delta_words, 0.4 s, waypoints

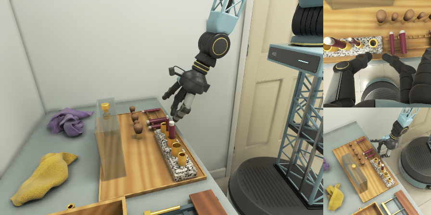R 41 311 655, -47 88 -7, -14 0 99, 25, tips 0 -25 176, 30 122 160, 0 23 178, -30 124 157. Base. Camera 417, -2 40 92, 100 4 0

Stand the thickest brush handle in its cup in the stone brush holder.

R left 59 down 5 away 83 tipaway 5 ccw 5 tipright 26 open 1t500501500i500504496m500499500r500500500 B500500500
